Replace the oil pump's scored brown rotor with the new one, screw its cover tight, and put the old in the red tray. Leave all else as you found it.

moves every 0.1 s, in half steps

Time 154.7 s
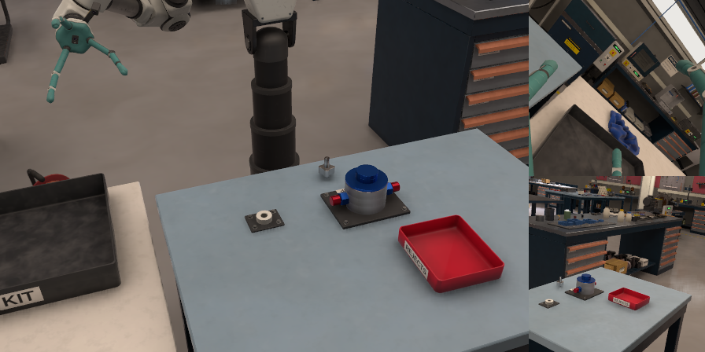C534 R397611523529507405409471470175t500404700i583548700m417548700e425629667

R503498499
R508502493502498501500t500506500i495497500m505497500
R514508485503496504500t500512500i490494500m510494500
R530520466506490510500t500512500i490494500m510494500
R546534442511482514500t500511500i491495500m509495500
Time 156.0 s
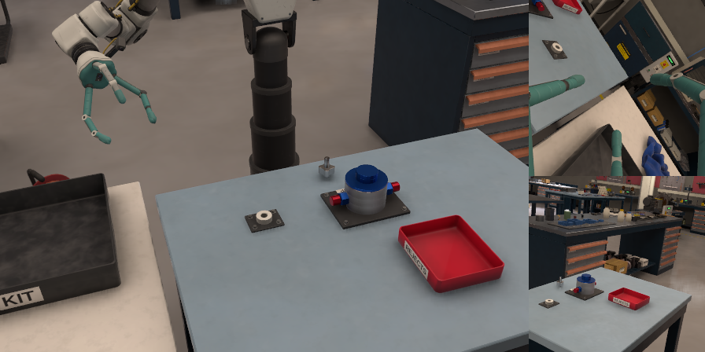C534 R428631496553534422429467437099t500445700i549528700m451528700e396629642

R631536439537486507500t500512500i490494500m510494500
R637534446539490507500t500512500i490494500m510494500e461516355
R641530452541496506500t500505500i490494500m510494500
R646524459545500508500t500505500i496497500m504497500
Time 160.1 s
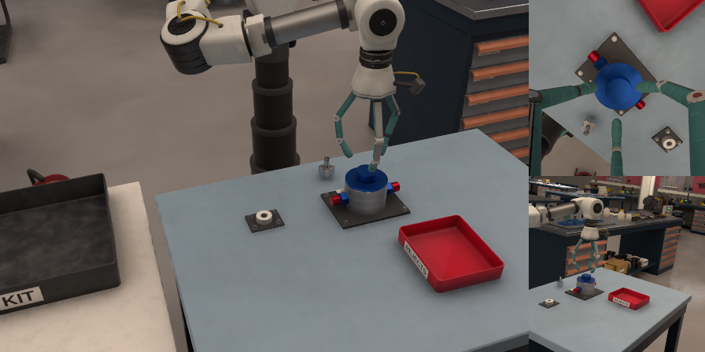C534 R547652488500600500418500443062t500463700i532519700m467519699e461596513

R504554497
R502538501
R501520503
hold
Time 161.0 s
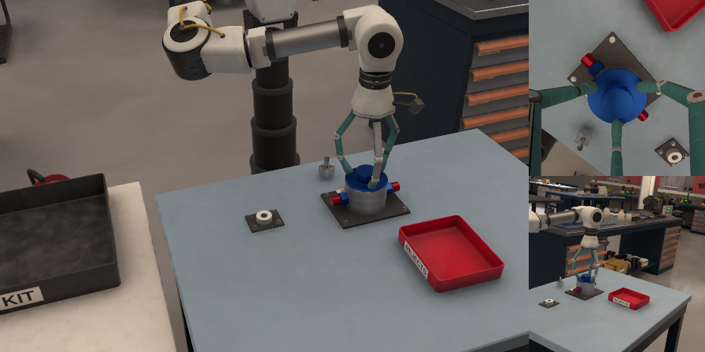C534 R548661487500600500418500443062t500463700i532519700m467519699e461600514

hold
R499502502t500506500i495497500m505498500
R499500502t500512500i490494500m510495500
Ri490494500m510494500
R498500504500498500500t500509498i489493498m511494498
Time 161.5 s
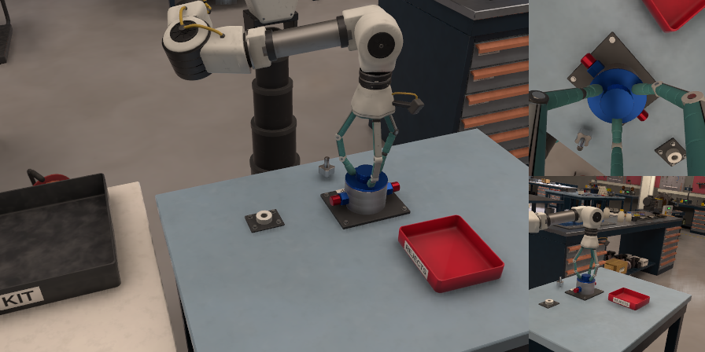C534 R547661487500600500418500443044t500472700i525514700m475515699e460600514

Rt500525491i470482488m530482488
R500500504500494500500t500538485i454474477m546473477
R501498503500488500500t500535486i458476479m542475480
R501496503500480500500t500532488i460477481m540476482
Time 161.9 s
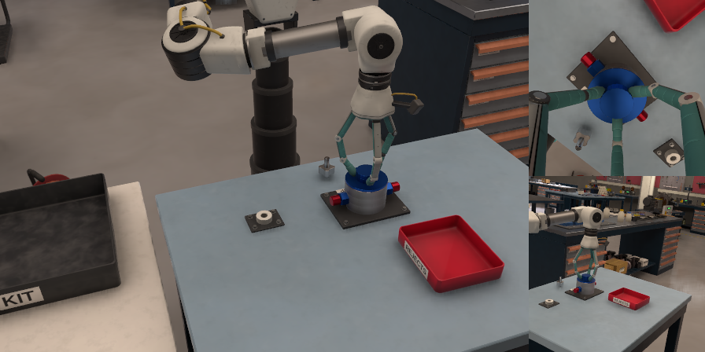C534 R547661487500600500419500441036t500476698i521513698m478513698e460600514

R500496504500470500500t500531489i462477483m538477483
R500496504500458500500t500530489i464477483m538478483
R500496504500446500500i467476484m539480484
R497496505500434500500t500529490i470475485m539482484
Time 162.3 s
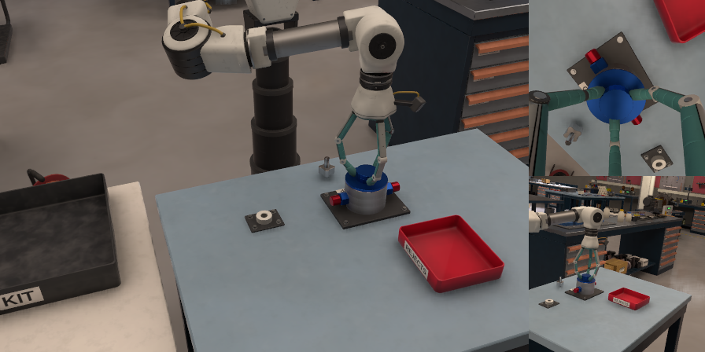C534 R548661487499600500432499427036t500476698i517516698m475510698e460599514

R497496505501418498500t500528490i472472485m540485484e494478490
R497496505501402498500t500527491i476470486m541489485
R497496505500382500500t500526491i480467487m541494486
R496496503500366500500t500525491i484462487m541499487
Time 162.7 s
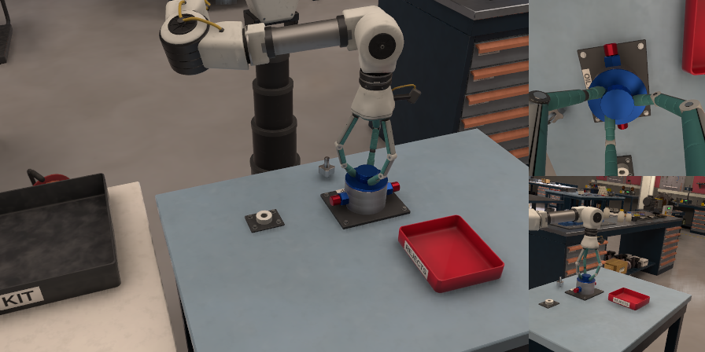C534 R547661487500600500472500404036t500476698i512523697m476501697e459596512

R502496501500356500500t500522493i488458488m535507490
R504494500500350500500t499517495i495460491m527516494e498470490
R506494496500348500500t499511497i503463495m519519497
R508492497498346499500t499506499i512467499m511522500
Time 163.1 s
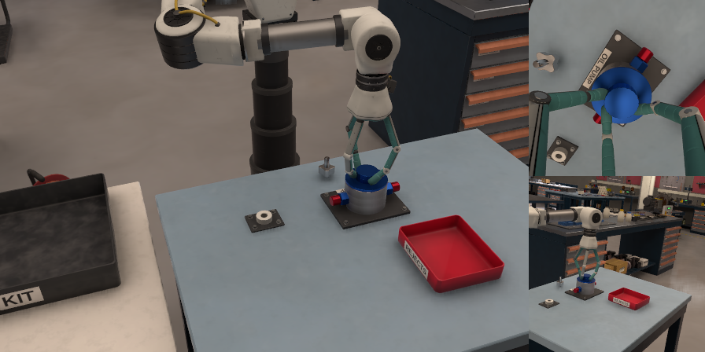C534 R546661488499600501537501407032t500480696i501529695m483493695e458592511

R513492502498346499500t499502501i517473502m504521502e503468490
R515492505498346499500t500499502i519481504m499516503e500468491
R514494513500346500500t500500501i521490505m497502501e499472493
R507496517500346500500t500501500i523493505m494497500e498480495
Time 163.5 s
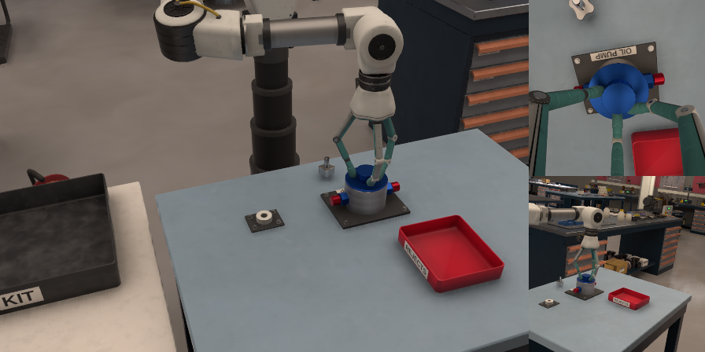C534 R547661485500600500596500472034t500474699i497522694m482510698e459587510

R503498517500346500500t500501499i524490505m497503500e494480495
R499500515502348501500i525491506m498505501e493482497
R497498505500350500500t500502500i501491499m504502500e495482496
R500498500500350500500t500511497i477493492m518491494
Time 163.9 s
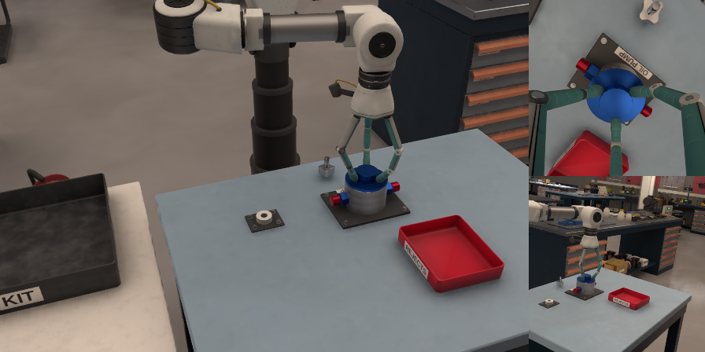C534 R547661487500600500586500551041t500472699i521515699m475513699e458584509

R502498501500350500500t500525492i455487480m537480484
R501496503500350500500t501535486i446477469m549474475e500480496
R502494501500350500500t501532489i453475473m549481478
R506494501500350500500t501527491i469475481m548490482
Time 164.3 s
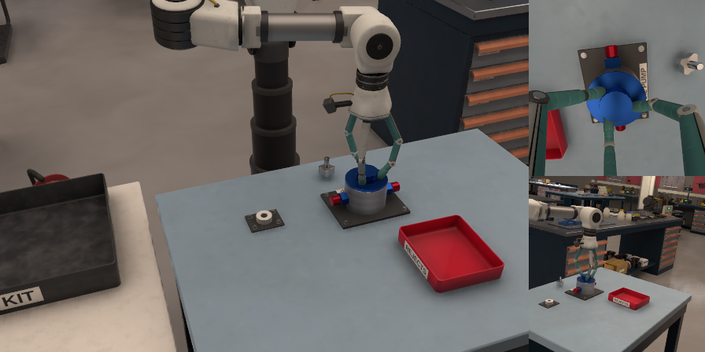C534 R547661487501600500522500598038t500477697i499527695m473500697e457581508

R505492504501350503500t500521494i483473488m543500487
R495492511501352503500t500516496i525485511m524500493e499480497
R487492514501360503500t500507498i532494514m512507497e495482497
R482492509500374500500t500502499i535500515m502515501e490484497
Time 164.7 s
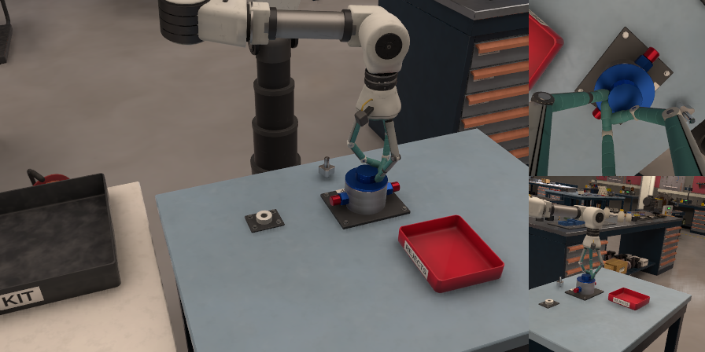C534 R551661487501600500445500584021t500483697i480504684m492488691e459578508

R477496502499396502500t500502500i530502513m498518505e492490498
R472500498499418502500t500501501i531506512m493520507e492492498
R469500494499448502500t500493503i544514514m485521509
Rt500492503i551521515m483523510
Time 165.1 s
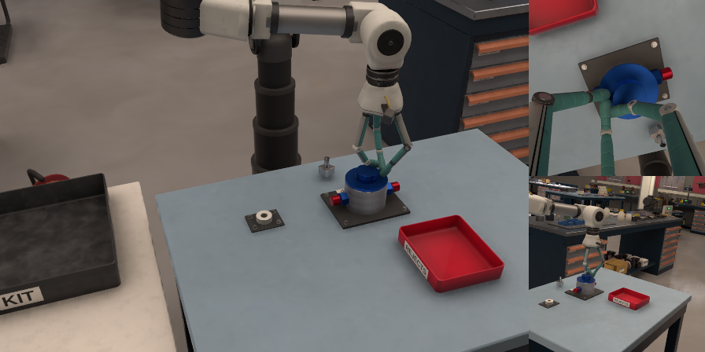C534 R552660489501600500412501547021t500481698i485499687m491486691e459577508

R468502489499490502500i553522515m485523509
Rt500498500i560527515
Ri566533514m501505500
Ri571536514
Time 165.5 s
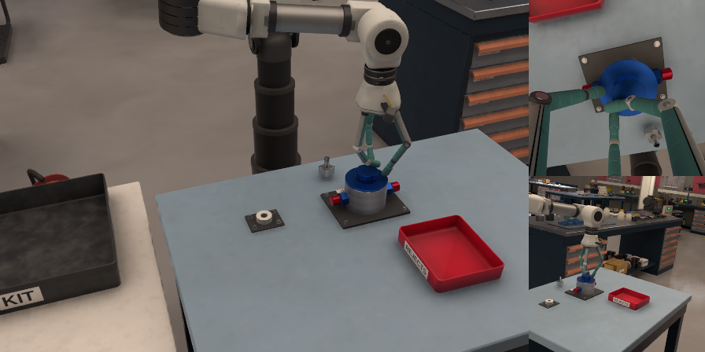C534 R551660490501600501409501542029t500475699i489494687m477510700e458577508

R495500497500500500500i572537514
hold
R488502492
hold
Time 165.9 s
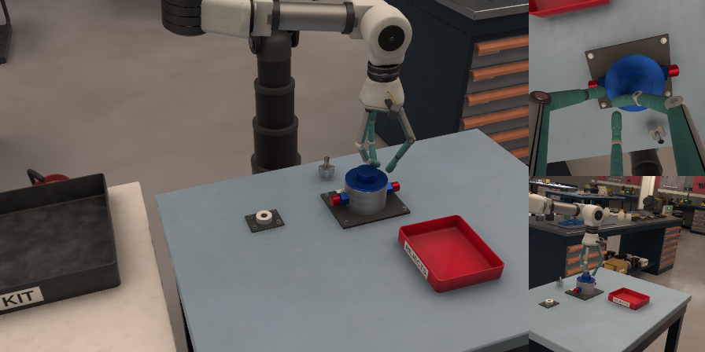C534 R553659492502600501409502540021t500475699i500499692m478512700e460577508

hold
R474500481499508502500t500498500i562532509m498501500
R474490481498512504500t500492500i566535507m494504500
R474478481497518505500t500489500i570537506m490506500
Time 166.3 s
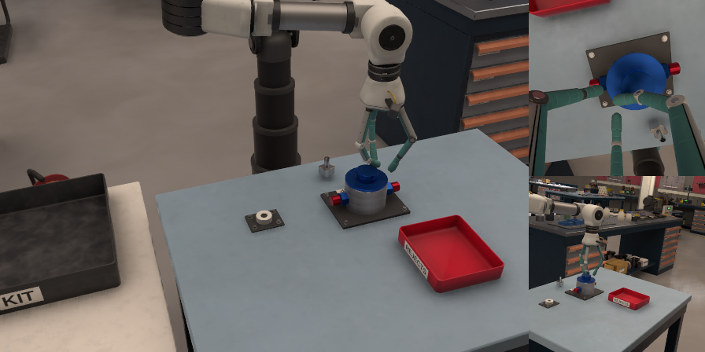C534 R554659493502600502409501542029t500470699i502500693m474515700e460577508

R473466478497522507500t500491500i569538505
R465462472497530507500i567537505
R457470468497538505500i561535504
R471492482499540502500i491497500
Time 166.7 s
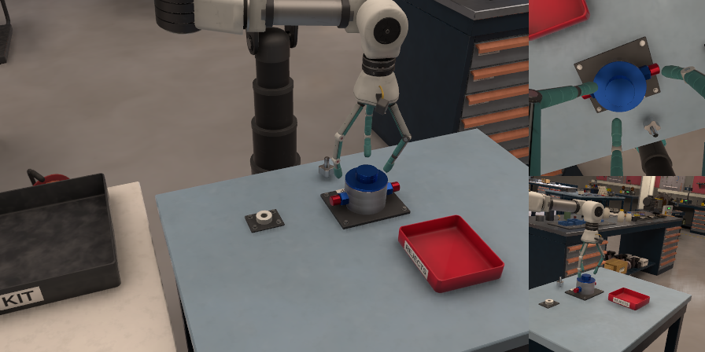C534 R548655488500600500416499554087t500463699i568536699m468518700e458574507

R479496483499542502500i469485501
R482498487499542502500i469484500
R482500487500538500500i483491499e485498499
R487500489500530500500
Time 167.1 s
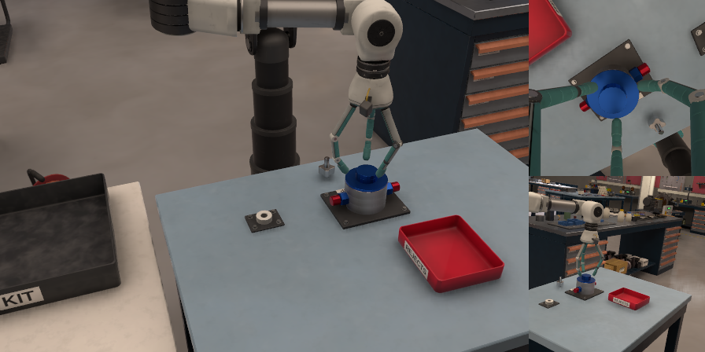C534 R545655485499600500431499573062t500463699i534519699m468518700e457574507

R490500493500524500500
R495500497500530500500i499500500
R498500499498542499500
R499500502498566499500
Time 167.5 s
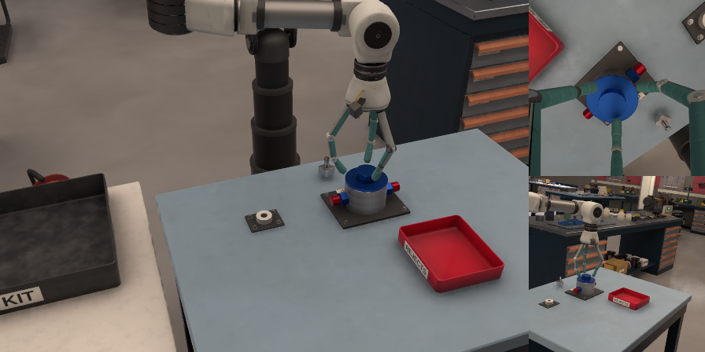C534 R544655484499600500446499584061t500463699i532519699m468518700e456574507

R501502503500588500500
R501502503500610500500
R501502503500626500500e504510500
R501502503500636500500
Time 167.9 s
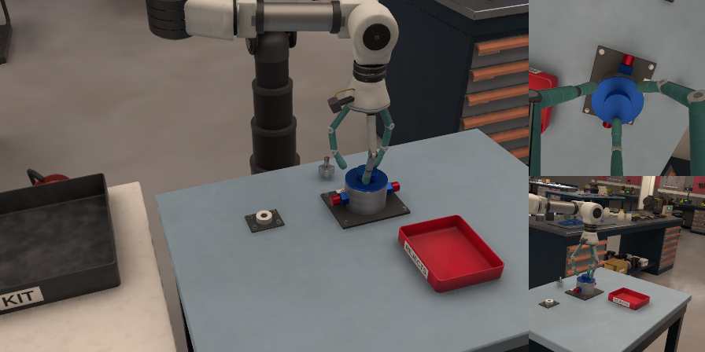C534 R544656484500600501502499600061t500463699i532519699m468518700e455576508

R501502503500640500500
R501502503500642500500
R499502502500642500500e499514502
R501502503500642500500
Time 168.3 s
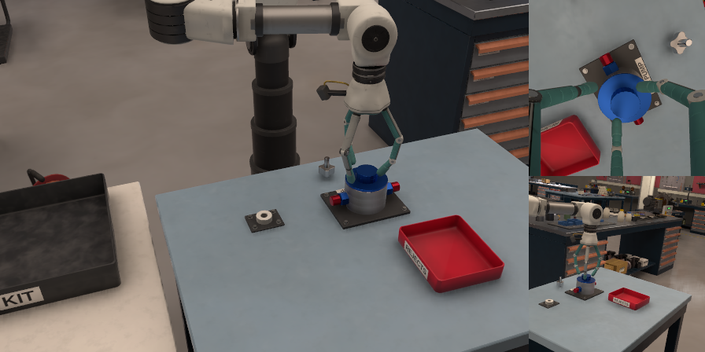C534 R544656484500600501571499571061t500463699i532519699m468518700e455579508

R501502503500642500500
R501502503500644500500
R501502503500644500500e496514503
R501502503500644500500
